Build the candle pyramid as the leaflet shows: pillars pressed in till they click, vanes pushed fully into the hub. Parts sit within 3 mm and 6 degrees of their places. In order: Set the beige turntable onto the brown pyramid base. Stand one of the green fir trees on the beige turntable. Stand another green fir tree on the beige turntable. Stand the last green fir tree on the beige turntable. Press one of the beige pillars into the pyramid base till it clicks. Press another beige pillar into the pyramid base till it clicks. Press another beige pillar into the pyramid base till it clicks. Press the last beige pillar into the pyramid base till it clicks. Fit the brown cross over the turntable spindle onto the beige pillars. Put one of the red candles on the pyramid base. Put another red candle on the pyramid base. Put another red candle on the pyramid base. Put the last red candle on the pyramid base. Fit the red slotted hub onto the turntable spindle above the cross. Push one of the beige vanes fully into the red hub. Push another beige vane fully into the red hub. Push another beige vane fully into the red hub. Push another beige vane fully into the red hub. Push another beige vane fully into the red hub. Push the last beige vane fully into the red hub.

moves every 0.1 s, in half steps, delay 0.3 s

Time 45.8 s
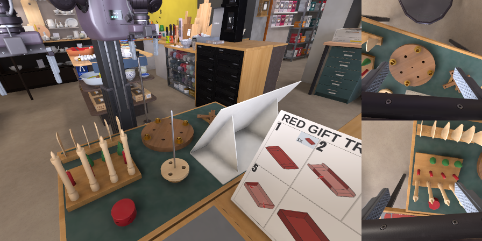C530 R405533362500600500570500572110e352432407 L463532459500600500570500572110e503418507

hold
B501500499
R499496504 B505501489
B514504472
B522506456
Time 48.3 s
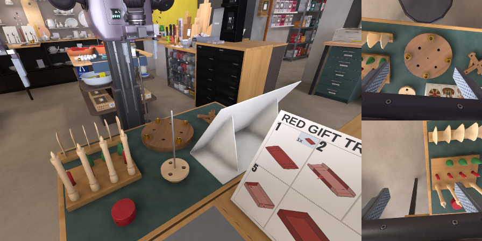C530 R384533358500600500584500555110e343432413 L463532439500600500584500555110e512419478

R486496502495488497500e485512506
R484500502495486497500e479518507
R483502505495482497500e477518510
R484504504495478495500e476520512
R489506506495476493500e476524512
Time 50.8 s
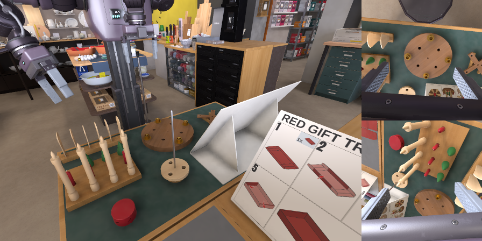C530 R424542366539591489419540542110e332475409 L462532439500600500584500554110e512419478

R550474510467444509500e534488470
R544472507467448511500e534482472 Le502502498
R537472506467450511500e533480475
R533474505469454511500e529478481 Le500500498
R527476504474460512500e526474484
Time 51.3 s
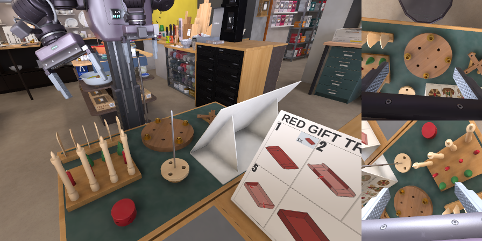C530 R438536368539591484408536484110e340473402 L463532439500600500584500554110e512419478

R522476501474464512500e524474486
R518478501478468512500e521478489
R514482502479472509500e519482491
R510484500483478509500e517486491
R508488501487484508500e513484494
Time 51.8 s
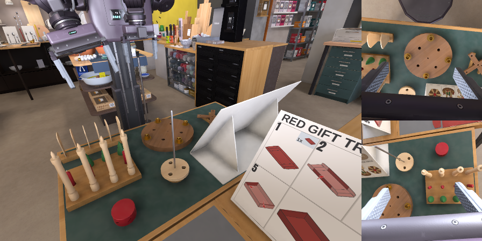C530 R446529368536589474422514439110e348465396 L463532439500600500584500554110e512419478

R504492501489488506500
R505490503492492503500
R503492504496496503500
hold
hold
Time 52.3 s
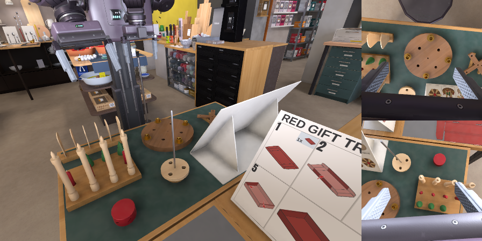C530 R448527367535588469432501427110e351462395 L463532439500600500584500554110e512419478

hold
hold
R501498506
hold
R501496506
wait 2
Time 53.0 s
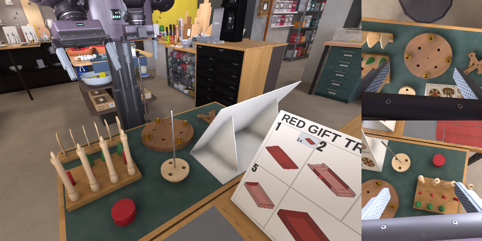C530 R448526367534588468432500426110e351461395 L462532439500600500584500554110e512419478

R519510503500498500460 L497514492496488503460
R539522502500498500460 L493532479493476507460
R561536499500500500460 L491552465492462513460
R579546498 L487568453489450518500
R587552499500500500460 L484576448487444522500
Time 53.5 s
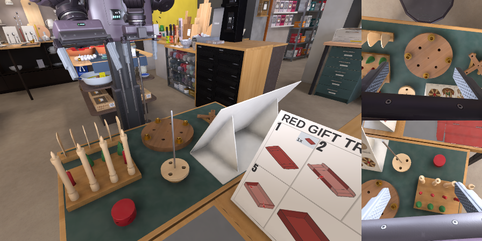C530 R451528368535588469433500426110e355462393 L462535438499600499580502560110e513422475

R589552500500500500460 L482578446490440524460
R589552502498500498460e593512486 L482578446492440526464
R587550503498500498460e594518491 L480578447492440530500
R583548501e591524498 L479578445495440531500
R577546500 L481580444497442533500
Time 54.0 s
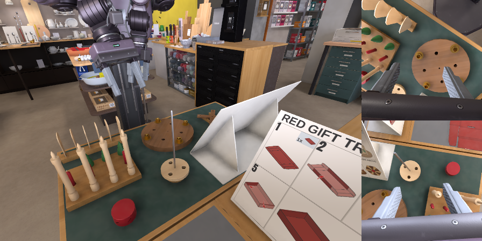C530 R473542366534589469433500426070e379465386 L457555423484598486539520590059e520443464

R554538498 L481578444497444535500
R528528496 L483576444500444536500
R510514496 L481576444504446538500
L479576445504448540500
L482572446506450540500
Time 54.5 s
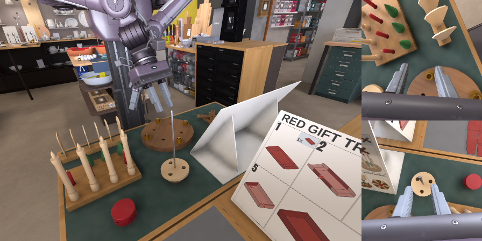C530 R493555365535588469433500426030e397471386 L452577407467589470479524595044e525472461

L485564454506458536500
L487548466504472524500
L486532478502486512500
L492514489
hold
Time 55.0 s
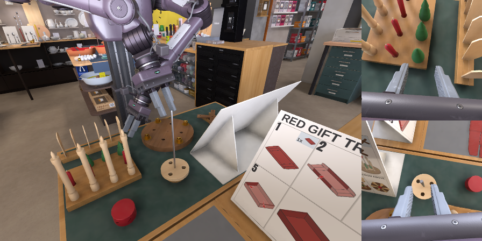C530 R493556364535588469433500426030e398471386 L447596394455579459437504578044e522494464

L500498502498500500500
hold
R501498504
hold
hold
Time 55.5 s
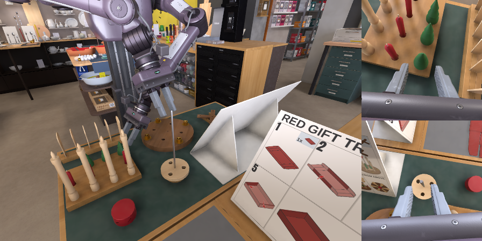C530 R493556364535588469433500426030e398471386 L445601390453577456432500573044e519500464

L499496504
hold
hold
hold
L493508495
L488520486
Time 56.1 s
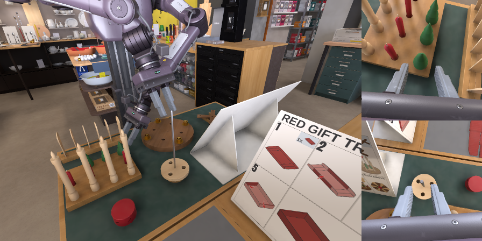C530 R493556364535588469433500426030e398471386 L445600391453577456432500573044e519500464

L483528484
L481528485
L484524486
L488518490
L493510497
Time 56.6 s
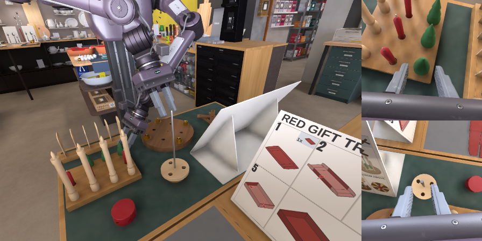C530 R493556364535588469433500426030e398471386 L442606387453577457432500574044e512504462

hold
L503498504
L503498504500500502460
L501498504500500502460
L501498504500500500460
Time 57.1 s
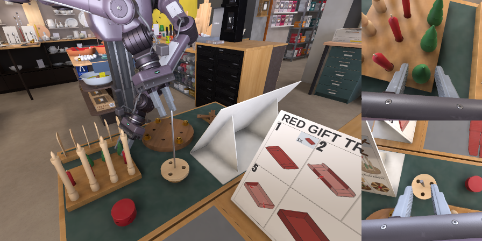C530 R493556364535588469433500426030e398471386 L440609385453577456432500574044e508507462

hold
L500498502500500500469
hold
hold
hold
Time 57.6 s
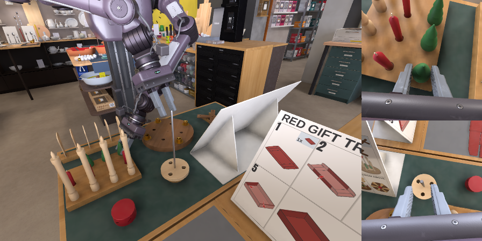C530 R493556364535588469433500426030e398471386 L440609385453577457432500574031e509507462

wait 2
R506510497
R511524492
R515532490
R515532490
R511528492
R508522497
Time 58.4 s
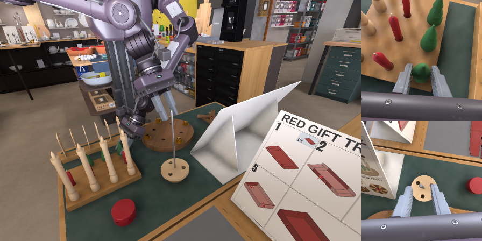C530 R495560363535588469433500426030e399472387 L440609385452577457432500574031e508507462

R504510499
hold
R501498504
R501498504500500500470
hold
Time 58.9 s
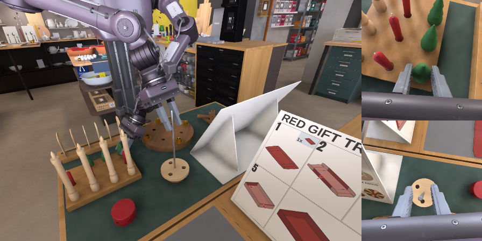C530 R497566360535588469433500426030e403476387 L440609385452577457432500574031e508507462

hold
hold
hold
hold
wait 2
L501478504
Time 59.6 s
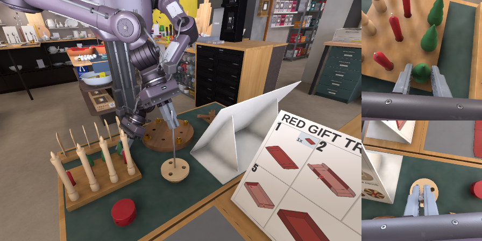C530 R497566360535588469433500426006e403476387 L440609385452577457432499574031e508507462

L505462505
L526460514
L551468529500500498500
L570472544502498498500
L578478557e568464534
L579484565
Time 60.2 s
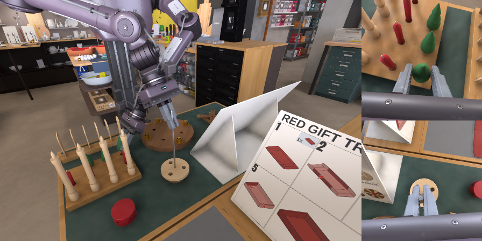C530 R497566360535588469433500426005e403476387 L444602387453577456432500573031e518501463

R498494502 L576486569502500500500
R498480502 L574490573502498498500e565488569
R499462508500498500500 L572490574e560492576
R495458533500490500500 L571492576500498500500e553494581
R487464563500480500500 L572492574e548494586
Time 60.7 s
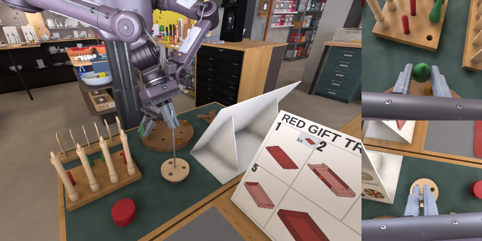C530 R497565360535588469433500426005e403475387 L465597403455578457431500572031e538493478

R477476587500472500500 L572494574500498500500e540492585
R473484597500466500500 L572496572500496500500e532494590
R469490602500464500500 L572496570e526488587
R472492604500464500500 L574496570500498502500
R476494603500464500500 L575496567498496502500e513484583
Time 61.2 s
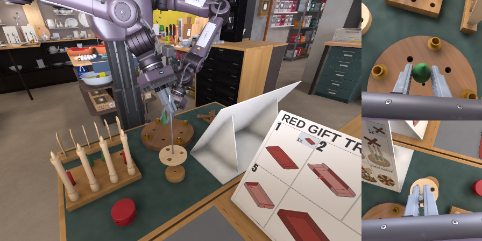C530 R494557375540588475447500415005e395471386 L486595423456578456429500571031e551490503

R481496602502464502500 L574498570e505492586
R489496601502464502500 L568498570498498502500e502484577
R493494600500464500500 L557496564498496502500e499480561
R489498597500466498500 L542496548e497486545
R487502585500470498500 L525498533
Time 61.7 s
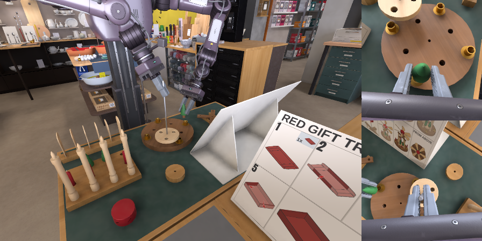C530 R489555401545589489476500403005e390470386 L506594440457578454427500569031e554486523

R488514552502480500500 L510500515500500500500
R493522521502492500500
R495516505500498500500
R496504503
hold
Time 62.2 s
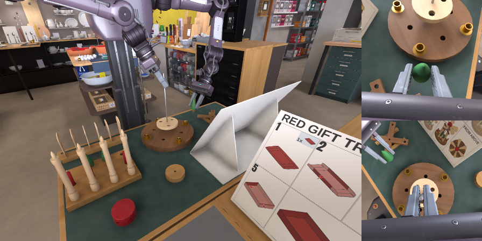C530 R487557425547588502505500400005e394472386 L516594452456576452426500567031e554483534

hold
hold
hold
R495498497
R493498497 L496498499
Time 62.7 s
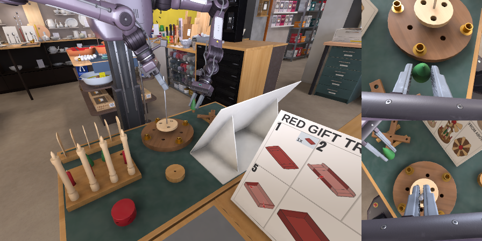C530 R487558425547588502505500400005e394472386 L516594452456576452426500567031e554483535

R494498499
hold
hold
hold
R498502502
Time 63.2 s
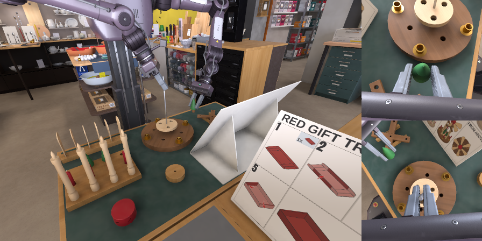C530 R487558425547588502505500400005e394472386 L516594452456576452426500567031e554483534

R498506502 L496498501
R498508500
R498508500
R496508501
R496508501
R496508501
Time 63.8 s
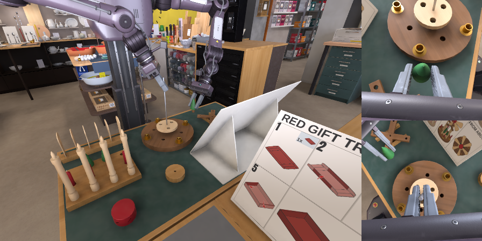C530 R487560425547588502505500400005e394473386 L516594452456576452426500567031e554483534

R496510501
R498512500
R498512500
R496508501
hold
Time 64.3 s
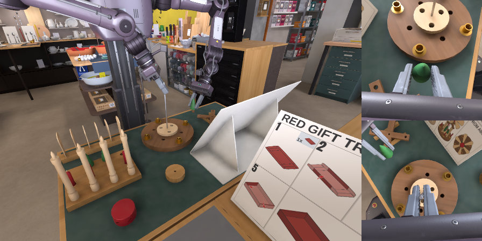C530 R487563425547588502505500400006e394475386 L516594452456576452426500567031e554483534

hold
R498500500500500500525
hold
hold
hold
hold
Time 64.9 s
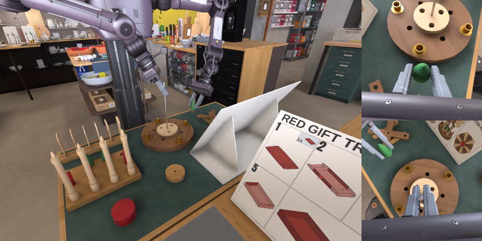C530 R487565425547588502505500400006e394476386 L516594452456576452426500567031e554483534

R496498503
R496496503
R488484500 L487498492
R479468497500500498513 L473498480
R463472485501496496500 L452498463
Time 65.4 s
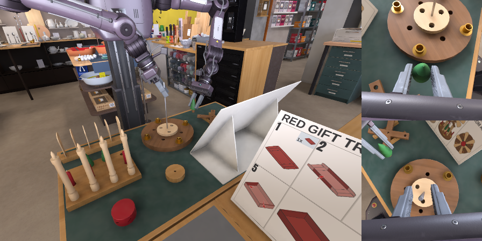C530 R487565425547588502505500400031e395476386 L516594452456576452426500567031e554483534

R446490468501494496500e422490496 L435498449
R434516452501490492500e402500505 L426498441
R431538444502486490500e393512513 L424498439
R427546445504486489500e400514522 L428498442
R423544445502488490500e403510527 L438500451
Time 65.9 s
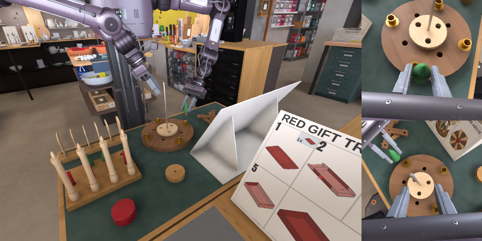C530 R478561420549587504509500400044e383473386 L504594442456576453426500568031e554486527

R421540446501488492500 L461510468
R419536446501488492500 L482520489
R420534444503488491500 L494516499
R422532443503488493500 L500506502
R422534441501490494500e463508524
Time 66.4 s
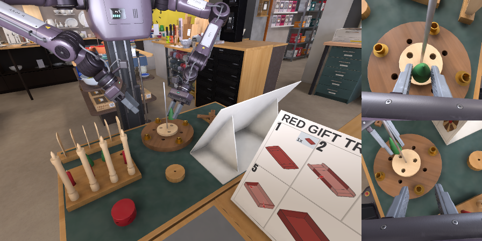C530 R454574402557581514522501402044e351476394 L488597429457577453426500567031e551494510

R422534439501492494500e474512518
R423536437501492494500
R426538439501492496500
R426540439501492496500
R428542440499492496500
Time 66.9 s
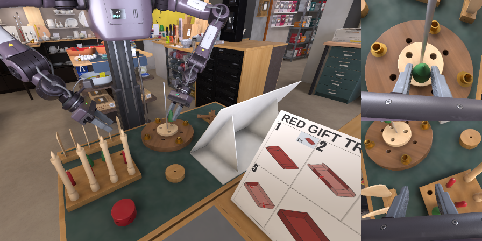C530 R432584385560577521531501405044e341478401 L488597429457577452426500567031e551494510

R431546446499492496500
R438546451500494498500
R461538468500496498500
R488530488
R500518500
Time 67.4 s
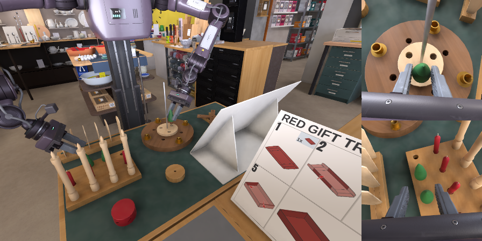C530 R413595370562575526538500408044e344481399 L488598429457577453426500567031e551494510

hold
hold
hold
hold
hold
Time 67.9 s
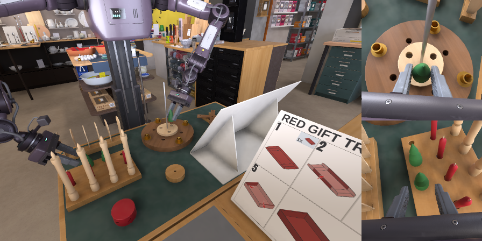C530 R410601367562574526539500408044e349486397 L488598429457577453426500567031e551494510

R503498504 L501500504
R505496505 L503500506
hold
hold
hold
L500500502
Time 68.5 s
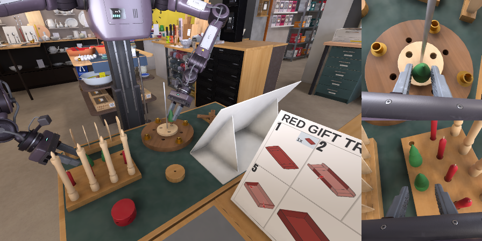C530 R411601367562574526539500408044e349486397 L489598429457577453426500567031e551494510

L500504502
L500506502498498500500
L501508504
L501510504
L498510502
L498510502
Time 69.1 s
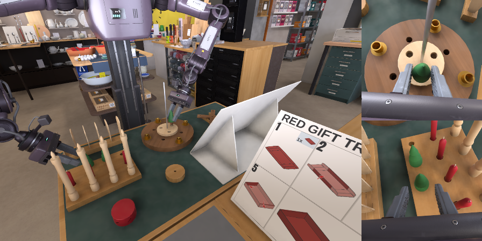C530 R411601367562574526539500408044e349486397 L489599429457576452426500567031e551495510

L500510502
L501512504
L500506502
hold
hold
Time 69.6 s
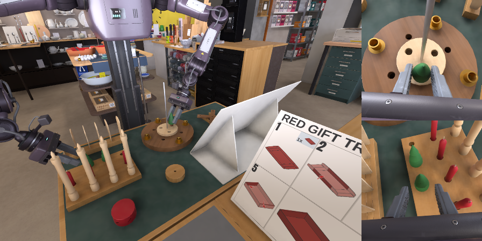C530 R411601368562574526539500408044e349486397 L489602429457576452426500567031e550497509

hold
R509510507 L500498502500500500510
R518520511
R522526513
R524526512
